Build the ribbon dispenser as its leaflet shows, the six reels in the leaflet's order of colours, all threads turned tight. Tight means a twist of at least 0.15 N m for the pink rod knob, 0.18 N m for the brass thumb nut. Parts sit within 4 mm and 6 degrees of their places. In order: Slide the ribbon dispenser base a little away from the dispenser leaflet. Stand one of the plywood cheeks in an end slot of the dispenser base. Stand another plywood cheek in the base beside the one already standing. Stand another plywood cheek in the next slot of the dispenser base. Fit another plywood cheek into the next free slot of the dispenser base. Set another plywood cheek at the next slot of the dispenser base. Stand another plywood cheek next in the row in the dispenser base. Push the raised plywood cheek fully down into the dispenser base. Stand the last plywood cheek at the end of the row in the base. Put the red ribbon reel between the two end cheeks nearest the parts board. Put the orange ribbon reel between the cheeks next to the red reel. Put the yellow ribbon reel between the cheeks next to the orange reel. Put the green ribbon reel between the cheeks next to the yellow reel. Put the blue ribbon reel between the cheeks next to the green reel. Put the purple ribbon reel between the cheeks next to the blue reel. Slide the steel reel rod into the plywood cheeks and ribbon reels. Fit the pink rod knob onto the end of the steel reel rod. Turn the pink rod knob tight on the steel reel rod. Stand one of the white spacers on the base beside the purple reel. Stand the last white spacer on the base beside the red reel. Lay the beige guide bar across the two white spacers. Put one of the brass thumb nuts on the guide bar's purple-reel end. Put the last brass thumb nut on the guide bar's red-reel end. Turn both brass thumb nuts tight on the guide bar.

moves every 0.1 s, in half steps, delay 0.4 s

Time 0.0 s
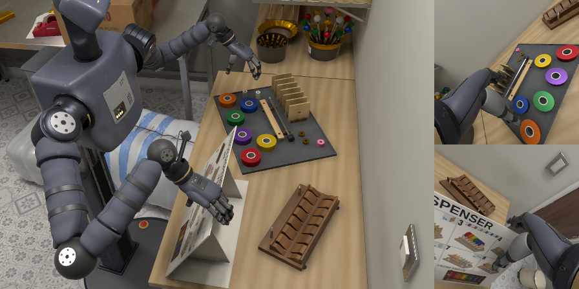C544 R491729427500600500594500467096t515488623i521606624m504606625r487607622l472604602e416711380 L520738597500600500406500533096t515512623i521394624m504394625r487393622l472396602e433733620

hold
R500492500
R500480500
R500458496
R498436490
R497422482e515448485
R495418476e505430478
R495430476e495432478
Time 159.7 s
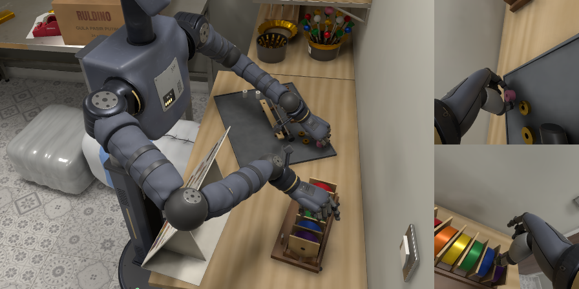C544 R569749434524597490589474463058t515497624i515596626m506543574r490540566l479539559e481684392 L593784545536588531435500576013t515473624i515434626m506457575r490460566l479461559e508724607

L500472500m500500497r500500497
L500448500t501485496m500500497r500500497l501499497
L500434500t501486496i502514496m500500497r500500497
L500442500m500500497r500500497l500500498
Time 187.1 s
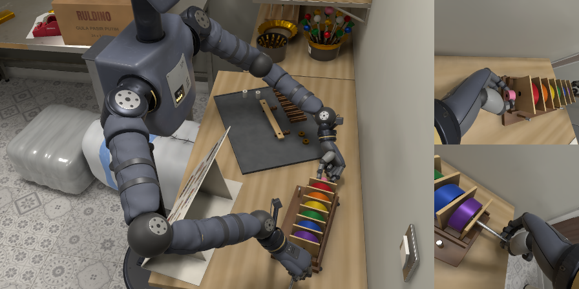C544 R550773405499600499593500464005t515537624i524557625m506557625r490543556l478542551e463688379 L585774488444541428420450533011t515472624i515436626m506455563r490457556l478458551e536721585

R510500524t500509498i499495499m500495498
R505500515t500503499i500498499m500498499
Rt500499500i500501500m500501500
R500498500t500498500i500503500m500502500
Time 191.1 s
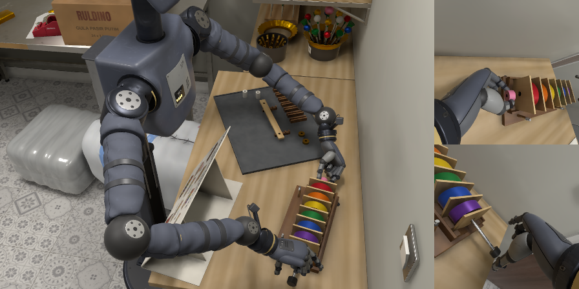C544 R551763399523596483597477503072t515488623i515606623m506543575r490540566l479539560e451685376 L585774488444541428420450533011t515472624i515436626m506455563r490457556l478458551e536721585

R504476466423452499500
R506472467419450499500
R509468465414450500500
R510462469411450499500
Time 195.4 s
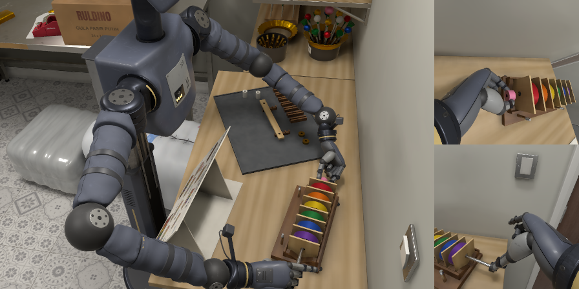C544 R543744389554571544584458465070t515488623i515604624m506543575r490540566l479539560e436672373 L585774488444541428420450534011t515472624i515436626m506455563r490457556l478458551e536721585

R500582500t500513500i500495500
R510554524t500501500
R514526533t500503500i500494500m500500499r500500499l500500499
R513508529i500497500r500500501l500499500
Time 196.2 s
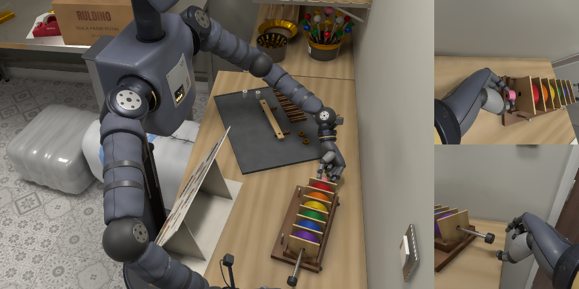C544 R543773388555571544583458465033t515512625i515577625m506543575r490540566l479539560e450688376 L585774488444541428420450533011t515472624i515436626m506455563r490457556l478458551e536721585

Rt500502500i500501500m500500501r500500499l500501500
Rr500500501
hold
hold
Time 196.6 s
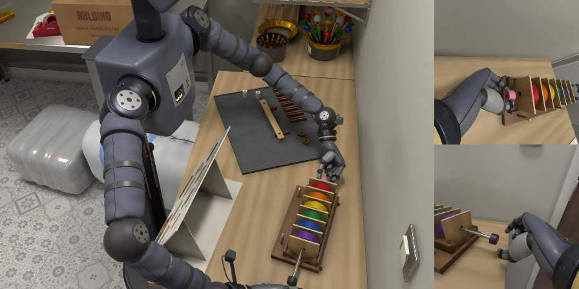C544 R544773390555572543583458465027t515517625i515574625m506543574r490540566l479538560e450688377 L585774488444541428420450533011t515472624i515436626m506455563r490457556l478458551e536721585

R504504511
R508506522502498500500t500505500i500496500
R510506531t500506500i500495500
R511502527i500495500
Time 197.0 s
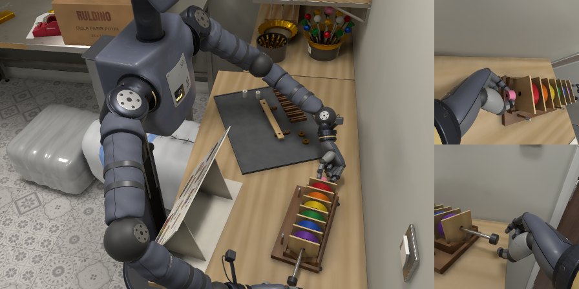C544 R544773390555572543583458465025t515519625i515575625m506543575r490540566l479539560e450688377 L585774488444541428420450534011t515472624i515436626m506455563r490457556l478458551e536721585

R507500516t500505500i500495500
Rt500504500i500495500
Rt500505500i500495500
Rt500505500i500495500
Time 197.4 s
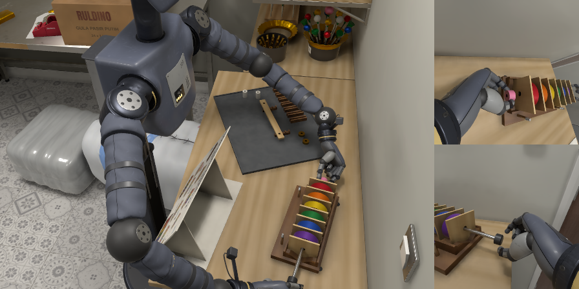C544 R545774394554571545584458465021t515522625i515573625m506543575r490540566l479539560e452689377 L585774488444541428420450533011t515472624i515436626m506455563r490457556l478458551e536721585

R500500502t500503499i500497499
Rt500510497i501489497m500500498r500500498l500500498
Rt501518494i502482494m500500497r500500497
Rt502520494i503481494m500500497l501500497
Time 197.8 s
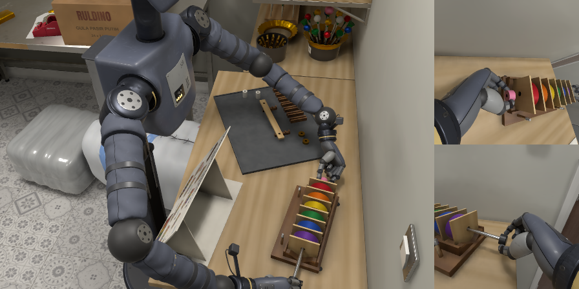C544 R546774396554571545584458465014t515527625i516568626m506543575r490540566l479539560e452690377 L585774488444541428420450534011t515472624i515436626m506455563r490457556l478458551e536721585

R500496500t502520494i503480494m500500497r500500497
R501494504m500500497r500500497l501501498
R506494513m500500497r500500497l501500498
R510494524m500500497r500500497l500500498
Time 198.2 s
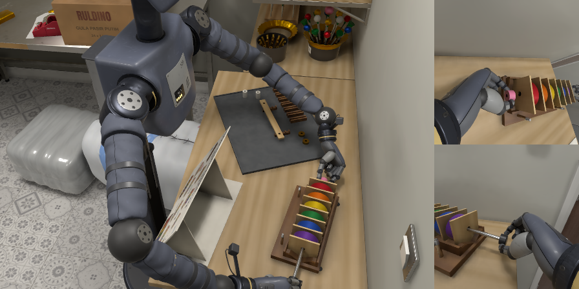C544 R546774396554571545584458465011t515528624i515566625m506543573r490540565l478539558e452690377 L585774488444541428420450533011t515472624i515436626m506455563r490457556l478458551e536721585

R514496533
R516498536m500500497r500501497l500500498
R515498538
R515500539m500500497l500501498
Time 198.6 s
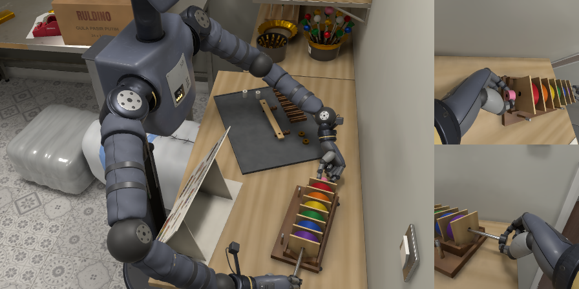C544 R547774397554571544584458465011t515528624i515565625m506543569r490540561l479540556e452690377 L585774488444541428420450533011t515472624i515436626m506455563r490457556l478458551e536721585

R515498539m500500497r499501498l500501498e515510505
R517498540e517508505
R517498538e517508505
R514500533m500502499r500502499l500501499e515506505
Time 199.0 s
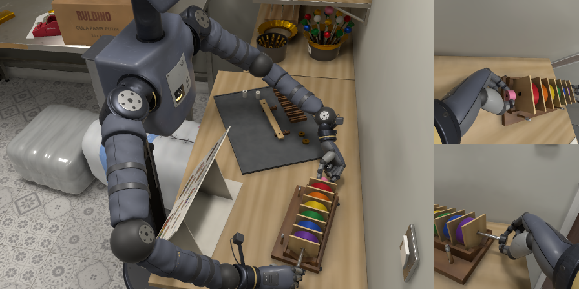C544 R550773405554571545584458465011t515528624i515565625m506544566r491540558l479540553e453691378 L585774488444541428420450533011t515472624i515436626m506455563r490457556l478458551e536721585

R511500529
R510500524
R508500520e517502505
R505500515e522490502
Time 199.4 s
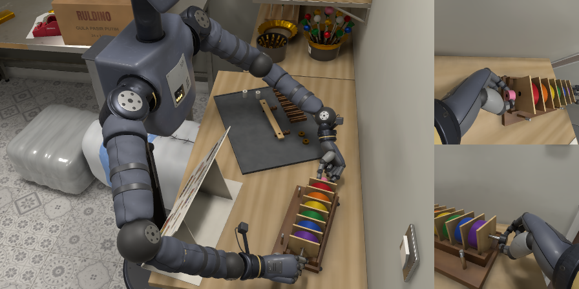C544 R553773413554571544584458465011t515528624i515565625m506543563r490541556l478541551e456693379 L585774488444541428420450533011t515472624i515436626m506455563r490457556l478458551e536721585

R504498509
Lt502489497i502513496
hold
hold
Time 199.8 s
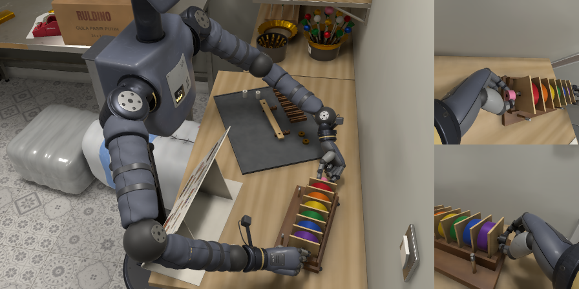C544 R555773418554571544584458465012t515528624i515565625m506545562r490543556l478542551e459694380 L585774488444541428420450533011t515472624i515436626m506455563r490457556l478458551e536721585

hold
hold
hold
L501502494498502502500t501483495i503517494
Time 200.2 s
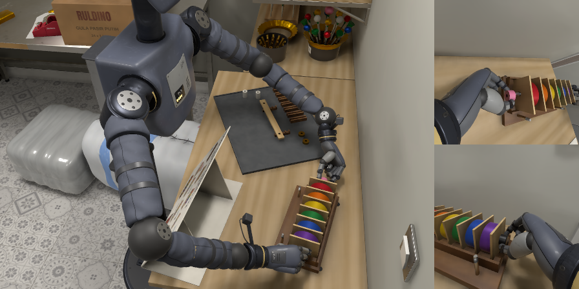C544 R556773419554571544584458465012t515528624i515565625m506545562r490543556l478542551e461693380 L585774488444541428420450533011t516472624i515436625m506455563r490457556l478458551e536721585

L500504488493504503500t501481494i503519493
L499504485493504503500t501480494i503520493
L498504489
L498500491
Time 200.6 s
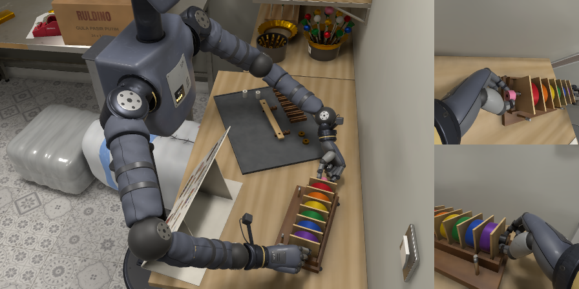C544 R556773419554571544584458465012t515528624i515565625m506545562r490543556l478542551e461693380 L585774488444541428420450534011t516472624i515436625m506455563r490457556l478458551e536721585

L497500493
L497500495
L499500496
L498500498
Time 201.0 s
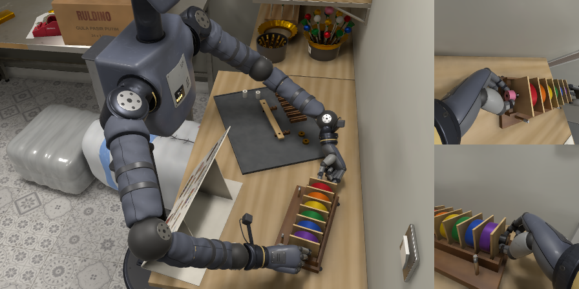C544 R556773419554571544584458465012t515528624i515565625m506545562r490543556l478542551e461693380 L585774485442537428422450537011t516472624i516437625m506455563r490457556l478458551e536722581

hold
hold
hold
hold
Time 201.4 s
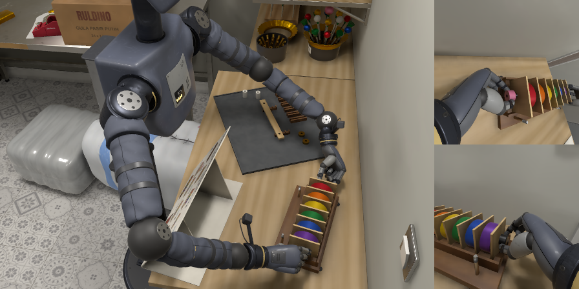C544 R556773419554571544584458465012t515528624i515565625m506545562r490543556l478542551e461693380 L585774484442537428422450537011t516472624i516437625m506455563r490457556l478458551e536723581

Rt502522492i503479492 L499500496t502478493i504522492
Rt503523492i504478492 L496498491t502477493
L494498489498502500500i503523491
L494498489497502495500
L495498493490500476500
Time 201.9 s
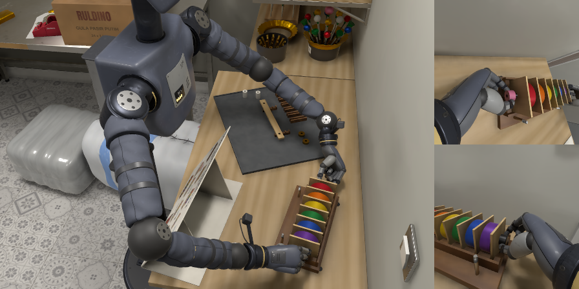C544 R556773419554571544584458465012t515528624i515565625m506545562r490543556l478542551e461693380 L584774484442537428422450537011t516472624i516437625m506455563r490457556l478458551e536723581

L493498497480500453500
L490496498473500440500
L490496500470500431500
L490498498469500429500
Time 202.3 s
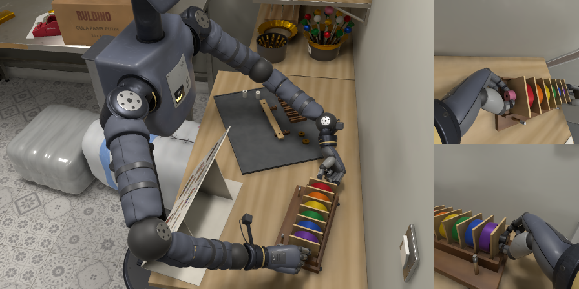C544 R556773419554571544584458465012t515529624i516565625m506545562r490543556l478542551e461693380 L584774482443538427420453538011t515472624i515437625m506455563r490457556l478458551e536723580

L490500498469500429500
L490502500471500429500
L492502500472500434500
L492502498473500440500
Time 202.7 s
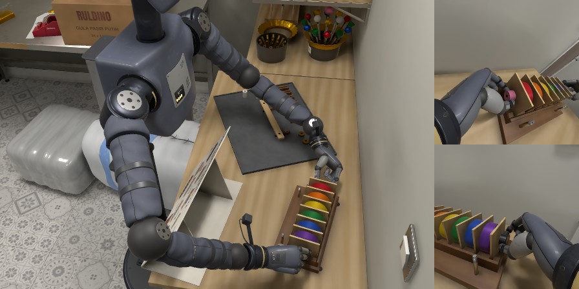C544 R556773419554571544584458465012t515529624i516565625m506545562r490543556l478542551e461693380 L583774483462545419410500543011t516472625i515437625m506455563r490457556l478458551e525732583

Rt501513497i501488497 L494502499478500455500t500487496i502512496
Rt500501500i500499500 L496502499490500478500t500499500i500501500
R499500504t500499500i500501500 L498500500t500501500i500499500
R499500504t501498500i501503500 Lt500503500i500498500
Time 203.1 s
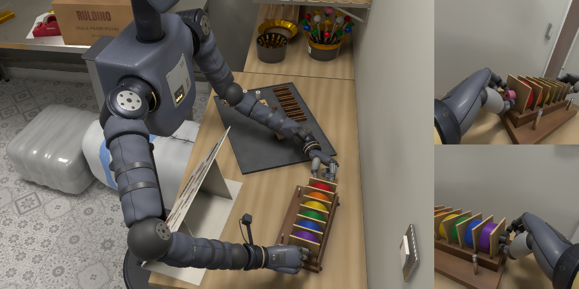C544 R556773419554571544584458465012t515529624i516565625m506545562r490543556l478542551e461693380 L583774483483541410422551538011t516472625i515437625m506455563r490457556l478458551e508743571

R500500502500498498500t501497500i501503500 L500500500504500509500t500503500i500497500
R500502500505496495500t500496500i500504500 L502498498519496528500t500505500i500495500m500500502r500501502l500501501
R498502498507496493500i500502500m500499502r500499502l500499501 L502498498529492542500t500503500i500495500m500501505r500502504l500501503
R498502498507496493500t500498500i499501500m500498506r500498504l500499504 L502494498531492542500m500500506r500503505l501502506
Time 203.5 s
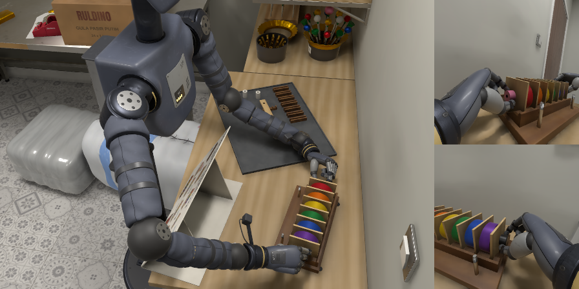C544 R556773419554571544584458465015t514527625i516567626m506545562r490543556l478542551e461693380 L583774483489537408431564534014t516474625i515435625m506455563r490457556l478458551e507744564

R500500498507496493500m500498507r500499503l500499503 L502494498529494540500m500500506r500501506l501501504e556460578
R500502498507496493500m500499507r500499506l501498505 L504496499527494540500t500499500m500500506
R500502498507494493500m500500506r500499505l500500503 L504498499527494542500m500501504r500500504l500500502
R498502498507494493500r500500504l500500503 L503496496528496544500m500501503r500500502
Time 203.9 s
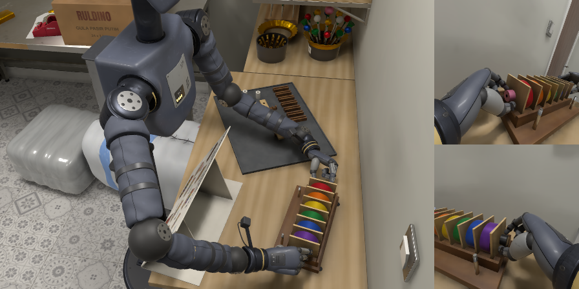C544 R556773419556568548583456466020t515523624i516571626m506545564r490542557l478541551e461694381 L583774482483547414418542539020t516478625i515430625m506456566r490459558l478459552e507744572

R498502498507494493500r500500502l500500502 L503498496532498545500m500500502r500500502
R498502498510496492500m500500501r500500502 L504500499534500547500t499500500r500500502l500500502
R500502498510496492500l501500501 L506500499534500547500
R500502498509494494500r500500502l501500501 L507502497535500550500e543476447
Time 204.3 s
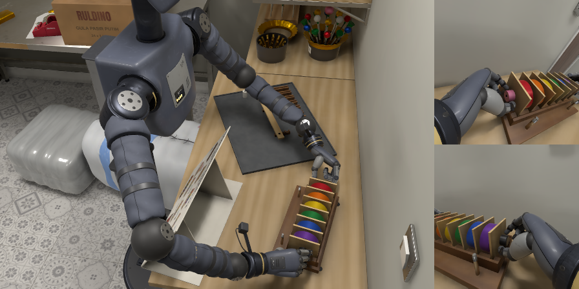C544 R556773419557562554582454466019t515523624i515571626m507543572r490540563l478540556e462696381 L583774482471557424409509541020t516477625i515429625m506457573r490460564l478460557e521733586

R500502500507494493500 L507502493539502554500l501501501
R500502500505496493500 L505500495531504542500
R498502498503498496500l500499501
hold
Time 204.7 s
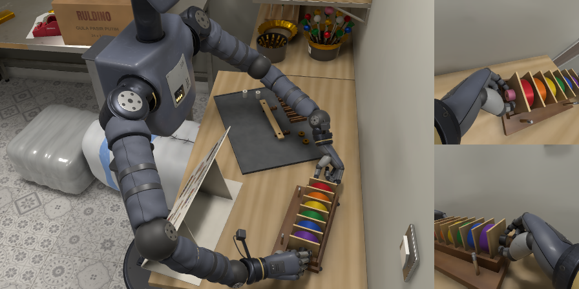C544 R556774419558555560581451466019t515523624i515571626m507543574r490541565l478540558e464698383 L583774483451561438413468538020t515477625i515429625m506456574r490460566l478460559e535722585

L498498502500500500500
hold
L500500500
hold
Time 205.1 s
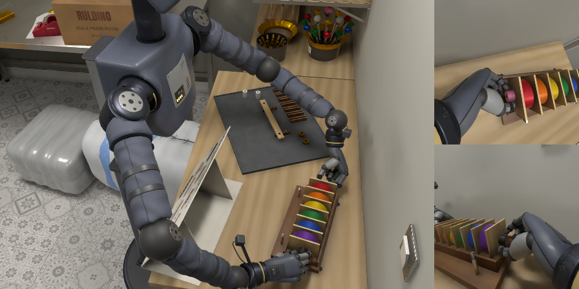C544 R556774419558551563580450467019t515523624i515571626m507543574r490541566l479539559e466700384 L584774482435557449424443532020t515477625i515429625m506456574r490460566l479461560e542718573

hold
R500500500t500506500i499494500 Lt500494500i500505500
R498502500 L498500502
Ri500493500 Lt500494500i500505500
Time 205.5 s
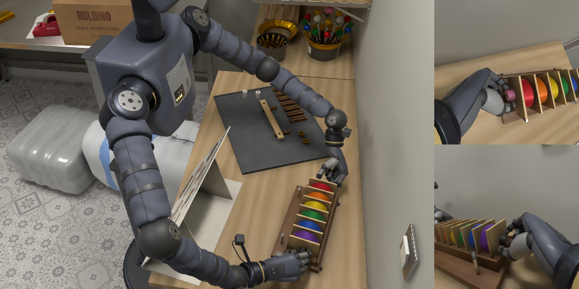C544 R556774419558551563580450467019t515523624i515571626m507543574r490541566l479539560e466700384 L584774482435557449424443532020t515477625i515429625m506456574r490460566l479461560e542718573

R500502500501500504500i500498499 L500500500497500493500t500495500i500505500
R500500498506500513500t501508498i502489497r500500499l500501499 L498500502489500473500t500495499i500505499r500500499
R502498498510500522500t501516495i503481494m500500497r500500497l501500497 L493500503479500449500t501486496i502513496m500500497r500500497l500500498
R504496499514500533500t502523492i504475491 L489498506468500423500t502478492i503520493
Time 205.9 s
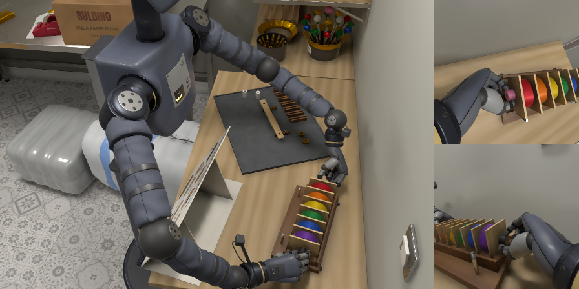C544 R556774419558551563580450467013t515527625i515568626m507543574r490541566l479539560e466700384 L583774482435557449424443532013t515473625i515432625m506456574r490460566l479461560e542718573

R504498499516500542500m500500497r500500497l501501497 L486498508459500407500t502477492i503520493m500500497r500500497l501500497
R503498496517500540500t503523492i504478492m500500497r500500497l501501497 L485498505459500407500t501476492i503521493m500500497r500500497
R503498496516500536500m500500497r500500497e507470493 L489500504463500416500i504522492m500500497r500500497l501499497
R505498497513500529500m500500497r500500497l500500498 L491502502469500429500m500500497r500500497
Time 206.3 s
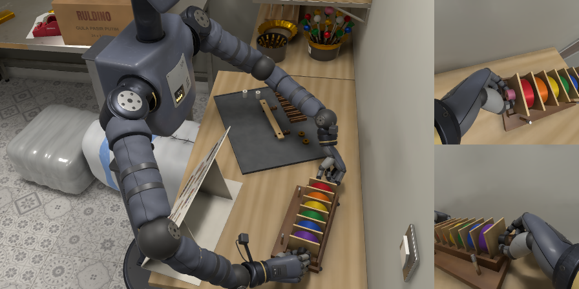C544 R556774419552554566585461464012t515527624i515565625m507543572r490541565l479539558e466697383 L583774482452566443413468536011t515471625i515435625m506456573r490460565l479461559e538721580

R504498499508500524500t502521493i503480493l500500498 L493502505474498442500t501479493i503520493l500500498
R502500498503500515500t501509498i501491498r500500499l500500499e506488499 L495502503484500464500t501491498i501509498r500500499l500501500
R500498500501500504500t500499500i499500500m500500502r500500502l500500501 Lt500501500i499500500m500500502r500500502l500500501
R498498502499500494500t500498500i500502500m500500502r500500502 L502498500504500509500t500502500i500498500m500500502r500500502l500500502
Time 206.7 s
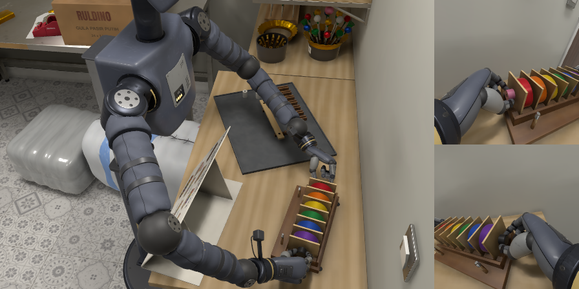C544 R556774418536558573592491461011t515528624i516565625m507543569r490540561l479540555e467690381 L583774483495565424414536537010t515470624i516435625m507456569r490460561l479460555e525727592

R496498501496498487500t500497500i500503500 L502496498512500531500t500502500i500497500
R496500501492498478500t500497500i500503500 L505496497521500551500t500503500i500496500
R496500499488500469500t500497500i500503500 L507496495528500566500t500505500i500496500m500500502r500500501l500500501e502506490
R496502501483502462500m500500501r500500501l501500501 L509498496534500580500i500498500r500500502l500500502
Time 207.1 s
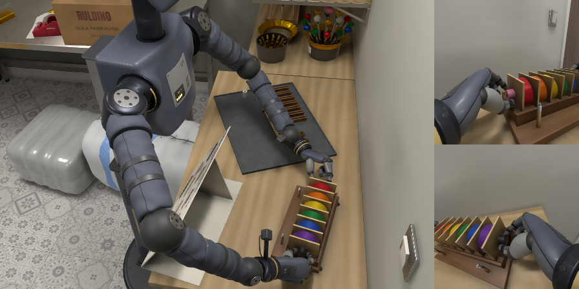C544 R556774418532559574592499461013t515526624i515566626m507543568r491540561l479540554e469687381 L582774483508558419424556532012t515472625i515434625m507456569r490460561l479461555e525727592

R496502501482502458500t501502500i500499500m499500505r500500504l500499504 L515500497540500591500t500499500i500501500m499500504r500500504l500500503
R496502501483500460500t501506500i500494500l500499505 L513500496538500587500t500493500i500505500
R498504502486500465500 L509502498533502573500
R498502502492500478500t500505500i500494500 L504502499522502547500t500494500i500505500m500500501
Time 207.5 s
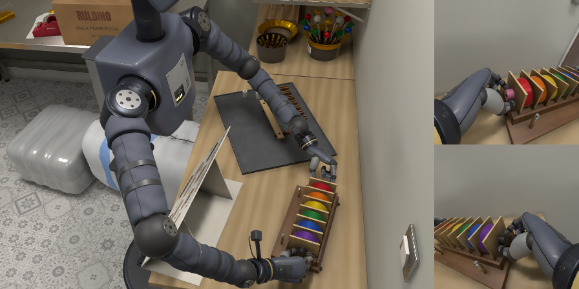C544 R556774418542557570590480462018t514523624i515570626m507543569r491540562l479540555e465692381 L583774482482568429409516538018t515476625i515429625m507456571r490460562l478461556e525727591

R498500502t500505499i501494498 L500500500t500500499i500505500
R500498502503500505500t500513496i502485495m500500497r499500498l500500498 L495500503496500487500t501494498i501506498
R502498502507500518500t501521493i503478491r500500497l501500497 L493500505484500458500t502485495i502514495m500500497r500500497l501500498
R502496500513500529500t502522493i503478492m500500497 L491498506470500431500t503476492i503520492
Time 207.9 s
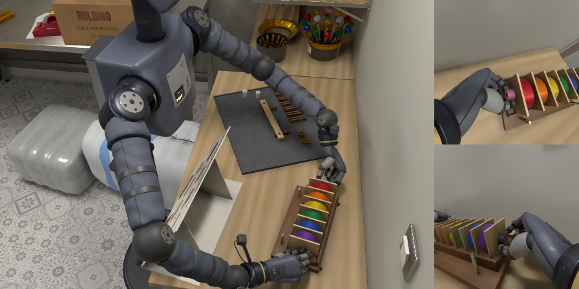C544 R556774418557551564581452466013t515527625i515567626m506543574r491540565l479539560e462701383 L584774482443561445418454535012t515472625i515433626m506456574r490460566l478461559e538721579

R502496498517500540500t503523493m500500497r500500497l501501497 L489498506460500409500i503521493m500500497r500500497l501500497
R505496497516500542500t502517495i502486496m500500497r500500497 L484498507459500405500m500500497r500500497
R505498497515500539500t502514496i502488497m500500497l500500498e524454490 L487500506464500412500t501479493m500500497r500500497l500500498
R503500496514500533500t502511497i501491498m500500497r500500497l500500498 L491502504468498425500m500500497r500500497l500500498e484508511
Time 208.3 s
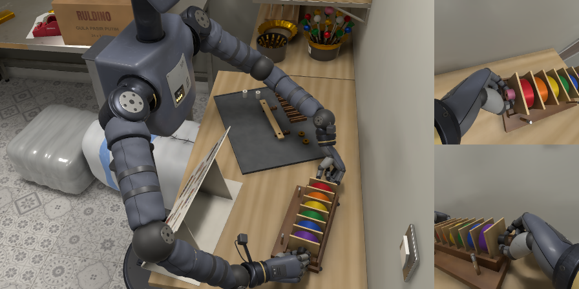C544 R556774419554553565584459465012t514527624i515564625m506543571r490540563l479539558e462701383 L583774482453567442412470537010t516470624i516435625m506456572r490460565l479461558e537721581

R504500499512500525500m500500497l500500498 L495504505471498437500m500500497r500500497l500499498e491508494
R502500498507500518500m500500497r500501497l500501498 L493504503478500455500
Rt502510498m500500497l500501498 L496500501490502478500m500500497r500499497l500499498
L498498500497500493500
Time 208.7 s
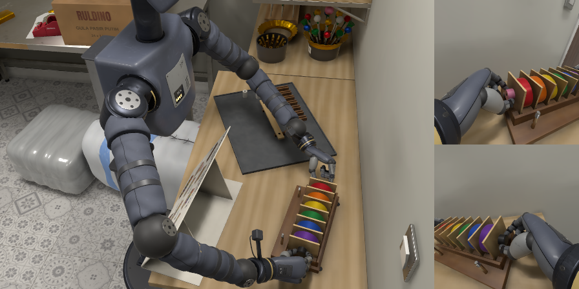C544 R556774419537558572592489461012t514527624i515565625m506543568r490540560l479539555e465692381 L582774483498564424415539536009t516470624i515435625m506456569r490460561l479460555e525728592

R498498500m500501498r499501499l500501499
Lm500499498r499499499l500499498
hold
Rr500501499l500501499
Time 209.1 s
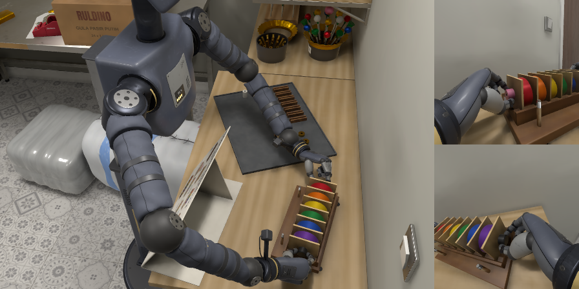C544 R556774418531558575592500461012t514527624i515565625m506544564r491541557l479540552e469687381 L582774483513553416430564530009t516470624i515435625m506456565r491460558l479459553e523730590

L500498502r500498499
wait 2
Rt501509498i501492498r500501500 Lt501483495i503517495
R500500502498500498500t501503499i501497499 L502500502501500504500t500493498i501507498
R498498502497500493500t500499500i500501500r500499500 L504498501508500522500t500501500i500499500r500501500
R498498502496500487500t500498500i500502500r500499500 L506494499516500542500t500502500i500498500
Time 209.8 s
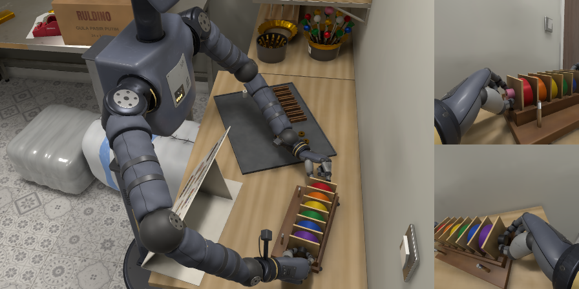C544 R556774418531558575592500461013t515527624i515565625m506544563r490542556l478542551e468687381 L582774483513553416429564529010t516470624i515435625m506455563r490457556l478458551e523730590

R496500501492500480500t500497500i500503500 L507492497527500562500t500503500i500497500
R496500501489500473500t500496500i500504500 L509494496534502578500t500503500i500496500
R496500501486500467500t500497500 L511498494539502593500i500497500
R496502501484500464500t500505500i500495500m500499511r500498510l501497509 L513502494542500598500t500496500i500504500m500501511r500502510l501503509
R498504502486500467500i500495500 L511504496538500587500i500505500
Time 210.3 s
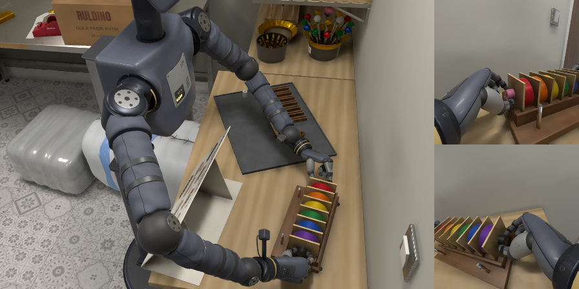C544 R556774419534558574592495461015t515526624i515567625m506544563r490542556l478542551e467689381 L583774483505559420420550533013t515472624i515433625m506455563r490458556l478458551e524728592

R498502502491500474500i500494500 L506504499532502569500
R498500502495500485500t500501500i500498500 L502500500519502538500t500501500i500505500
R500498502500500498500t501508498i502489497r500501500l500500499 L498500502505502507500t501493498i501508498l500499500
R502498500507500518500t502517495i503481494m500500497r500500497l500500497 L495500505490500476500t502484495i502516495m500500497r500500497l500500498e488506532
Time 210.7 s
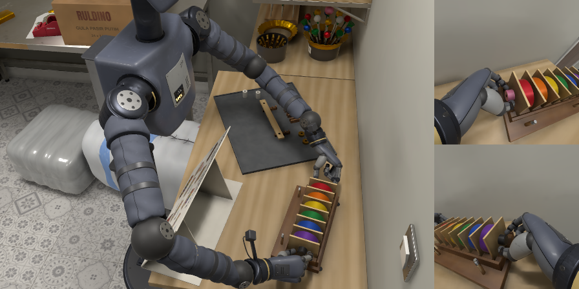C544 R556774419547556568588471463019t515523624i515570626m506544565r490541558l478541552e462696382 L584774482462568437409484538016t515474624i515430625m506456565r490459558l479459552e533723586

R502498500514500533500t502523492i504477491l501500497 L493500507479500449500t503476492i503521492l501500497
R504496499518500544500i503478492m500500497r500500497 L491498506468500423500m500500497r500500497l501500497
R504496499521500549500i503478492m500500497r500500497l501501498 L487498506459500405500t501478493m500500497r500500497l501499497
R504498499520500547500m500500497l500500498 L484498507459500405500m500500497r500500497
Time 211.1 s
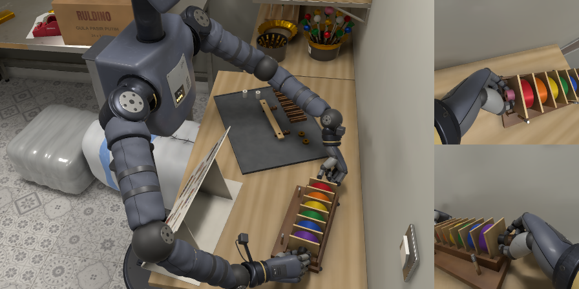C544 R556774419554553566584459465013t515527624i515566626m506543574r490540566l479539559e462700383 L584774482441561447419452534012t515473624i515435626m506456574r490460566l479461560e540719577

R502500498516500542500m500500497r500500497l500500498 L489500506462500413500m500500497r500500497l500500498
R505500497512500531500m500500497r500500497l500500498 L493504505469498427500m500500497r500500497l500500498
R505500497508500522500t503518495i503482495e528472505 L493506505474498442500t501482495i503517495
R500498498504500513500t501507498i501493498m500500501r500500501l501500500 L493504503484500466500t500493498i501507498m500500501r500499500l500499500
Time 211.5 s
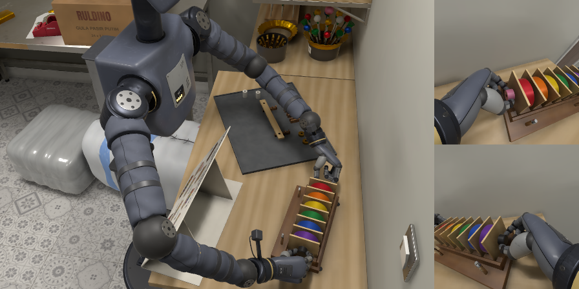C544 R556774419537558573592489461011t514528624i515565625m506543570r490540562l479539556e465692381 L583774483475569433408505539009t516470624i515435625m506456570r490460562l479461556e530725590

R498498500501500504500t500499500i500501500l500500501e496502499 L498498502496500491500t500501500i500499500r500500502l500500501
R498498502497498493500t500498500i500502500e480520496 L502496500507500518500t500502500i500498500
R498500502495500485500t500497500i500503500l500500501 L504496499515500538500t500503500i500497500
R496500501490500476500t500496500i500503500 L509494496525500560500t500504500i500497500
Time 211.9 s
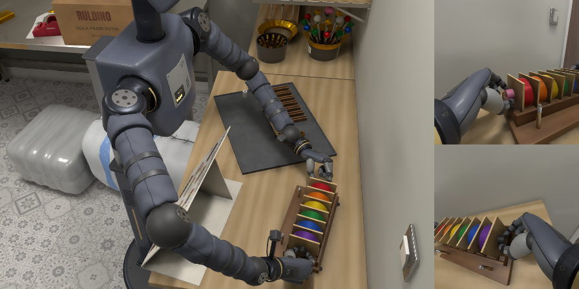C544 R556774419523558578591515462011t514528624i515565625m506544566r490540559l479540553e473683381 L582774483510556418426559531009t516470624i515435625m507456567r490460559l479460553e524729591

R496500501486500467500 L509496496532500575500e515494497
R496500501484500458500t500498500 L509496496538500589500t500503500m500500501r500500501l501500501e545476476
R494500501481500452500t501503500i500497500m500500506r500500505l500500505 L515502497543500596500t500498500i500503500m500500506r499500505l500501505e571460450
R494500499479502451500t501505500i500494500 L513502496538502589500t500495500i500505500
